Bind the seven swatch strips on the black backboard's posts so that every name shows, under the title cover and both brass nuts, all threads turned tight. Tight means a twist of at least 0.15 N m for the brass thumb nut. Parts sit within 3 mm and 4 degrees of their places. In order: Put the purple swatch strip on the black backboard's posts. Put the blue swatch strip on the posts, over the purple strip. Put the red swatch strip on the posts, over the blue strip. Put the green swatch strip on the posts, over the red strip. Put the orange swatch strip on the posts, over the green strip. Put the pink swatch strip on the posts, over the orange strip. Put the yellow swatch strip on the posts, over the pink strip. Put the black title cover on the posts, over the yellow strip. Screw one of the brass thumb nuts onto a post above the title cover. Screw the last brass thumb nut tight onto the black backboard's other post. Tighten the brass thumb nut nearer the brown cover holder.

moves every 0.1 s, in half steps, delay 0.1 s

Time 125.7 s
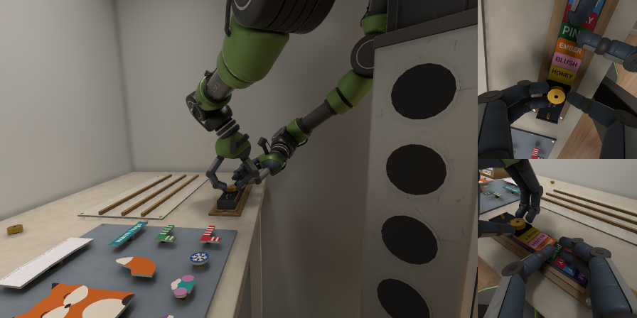C510 R504544425415542468458484589007t500487646i512511647m488511647e595462418 L498545403493600498597508523024t500521630i512480631m488480631e521459326

L500498500501362499500
L500500500500362500500t500496500i500504500m500503500
L500498500500370500500t500495500i500505500m500505500
L500500500503380500500t500495500i500505500m500505500
L500498503503400500500t500500499i500505500m500505500
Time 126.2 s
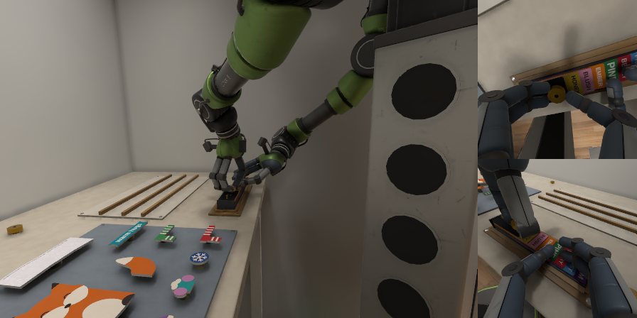C510 R504544425415542468458484589007t500487646i512511647m488512647e595462418 L498545402497600492546508588020t500519630i512483631m488483631e523456318

L500498503503434500500t500498498i500501499m500501499
Rm500499500 Lt500495497i500502498m500502498
L500500503503486500500t500492496i500504497m500504497
L501500501501508501500t500492496i500505497
L503500500500540500500i500506497m500505498
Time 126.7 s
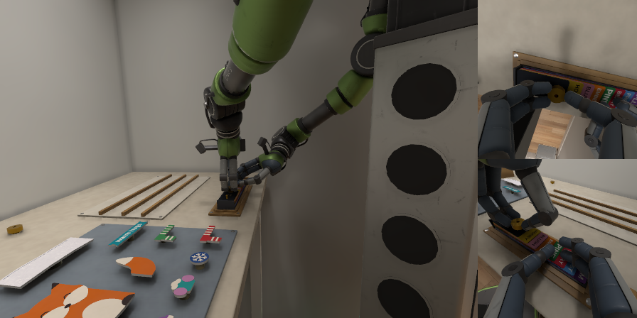C510 R504544425415542468458484589007t500487646i512511647m488512647e595462418 L498545403501600493503507600017t500518629i512484631m488484631e521454313

L503500500500572500500
L503500500500600500500
L503498500503624500500t500494497
L503498500503640500500
L503498500503648497500
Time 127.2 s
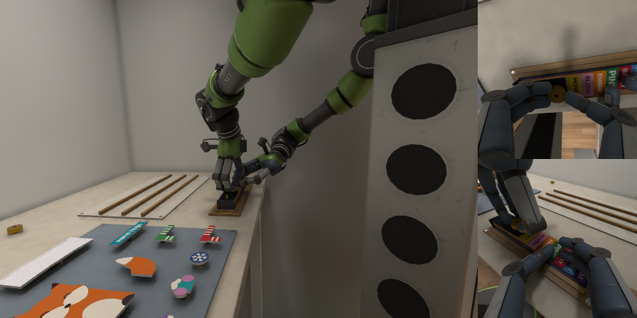C510 R504544425415542468458484589007t500487646i512511647m488511647e595462418 L498545402496600492549508587017t500518629i512484631m488484630e523456318

L503498500503650497500
L503498500501650496500
L501498499500650497500
L501498499500652497500
L501500499499652499500
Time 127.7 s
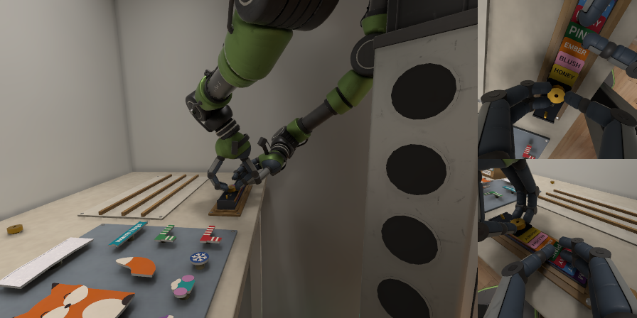C510 R504544425415542468458484589007t500487646i512511647m488511647e595462418 L498545402493600500600507504017t500518629i512484631m488484630e520459328

L501498499499652499500
L499498499499650499500
L499498499499650499500
L499500499500650500500
L500498500500650500500
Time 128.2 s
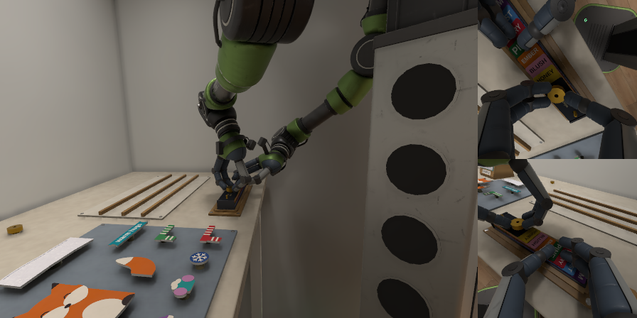C510 R504544425415542468458484589007t500487646i512511647m488511647e595462418 L498545402497600507554508416017t500518629i512484631m488484630e514461335

L500498500499650501500
L500498500499652501500
L500498500499652501500
L499498501499652501500
L499498501499652501500
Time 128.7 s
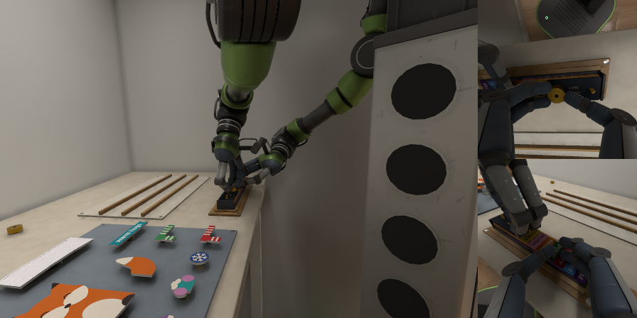C510 R504544425415542468458484589007t500487646i512511647m488511647e595462418 L498545402504600507455508411017t500518629i512484631m488484630e511461333

L499498501501652501500
L499500501501652501500
L500498503501650501500
L500498503500650503500
L501500501501650501500
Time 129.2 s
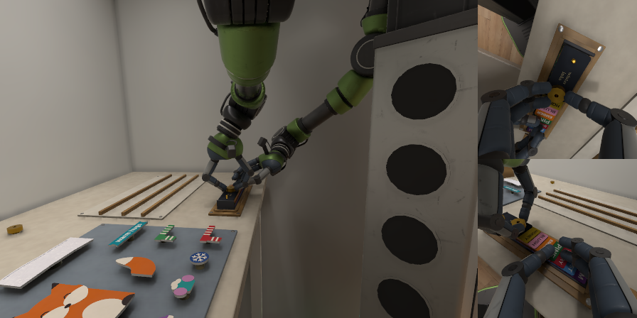C510 R504544425415542468458484589007t500487646i512511647m488511647e595462418 L498545403509600501401509494017t500518629i512484631m488484630e509458323

L500498503503626503500
L499498501503582503500
hold
Lt500496499i500505497m500504498
hold
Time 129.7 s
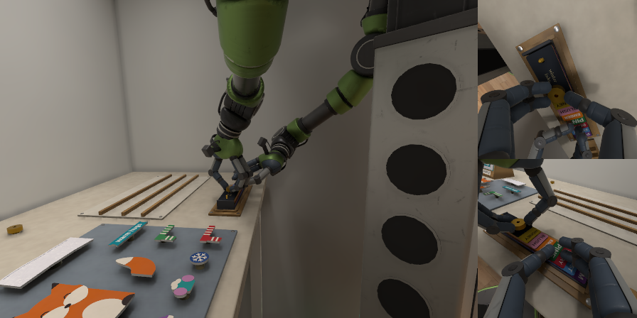C510 R504544425415542468458483589007t500487646i512511647m488511647e595462418 L498545403506600495423508564017t500518629i512484631m488484631e511456315

hold
Li500506497
Lt500498499i500503498m500502498
Lt500500499i500501500m500501500
Lt500502500i500498500m500499500
Rm500499499 Lt500503500i500497500m500497500
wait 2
Rm500499500 L501500499500478500500
L501500499499436499500i500499500m500499500
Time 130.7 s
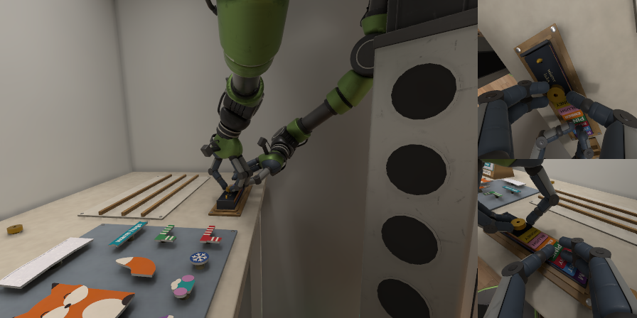C510 R504545425415542468458484589007t500487646i512511647m488512646e595462418 L498545403506600496424507565023t500521630i512480631m488481631e511455314

L501500499499398499500
L501500499500374500500
L499498499499366501500
L499498499499362501500
L500498500499360501500
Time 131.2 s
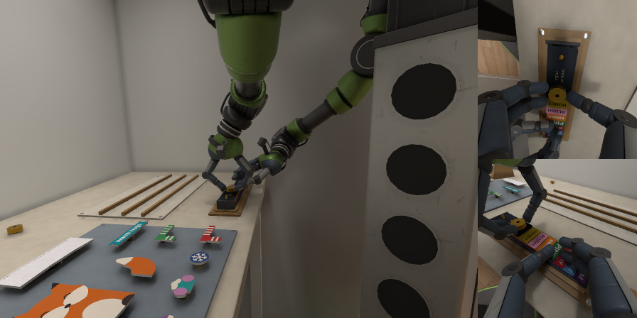C510 R504544425415542468458484589007t500487646i512511647m488512646e595462418 L498545402509600500401509508024t500521630i512480631m488480631e509458320

Rm500499501 L500498497496360502500
L500498497496360502500
L500498497497360500500
L501498499497362500500
L501500499497362500500
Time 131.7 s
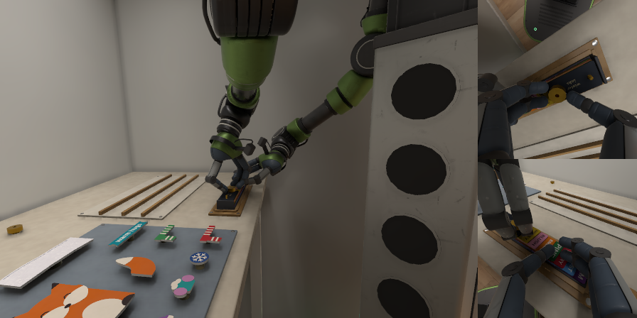C510 R504544425415542468458484589007t500487646i512511647m488511647e595462418 L498545403505600507437508423024t500521630i512480631m488480631e511460331

L501500499497362500500
L501500499497360500500
L501498499499360499500
L501498499499360499500
L501498499499360499500
